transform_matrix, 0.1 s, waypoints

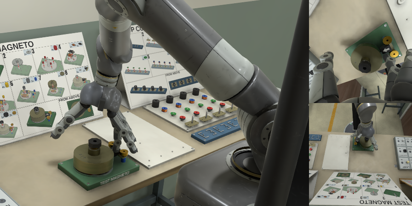R 572 46 84, 11 14 -98, -61 -77 -18, 151, tips 0 -93 176, 30 125 157, 0 81 182, -30 124 157. Camera -412 871 778, 62 -68 -40, -70 -71 11
matrix: 0.783 -0.612 0.112 0.572 -0.622 -0.771 0.137 0.046 0.003 -0.176 -0.984 0.084; gripper: 0.151; thumb: 0.000 -0.093 0.176; index: 0.030 0.125 0.157; middle: 0.000 0.081 0.182; ring: -0.030 0.124 0.157

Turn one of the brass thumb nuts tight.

matrix: 0.785 -0.609 0.111 0.586 -0.619 -0.774 0.134 0.016 0.004 -0.174 -0.985 0.080; gripper: 0.152; thumb: 0.000 -0.092 0.176; index: 0.030 0.124 0.157; middle: 0.000 0.089 0.179; ring: -0.030 0.124 0.158
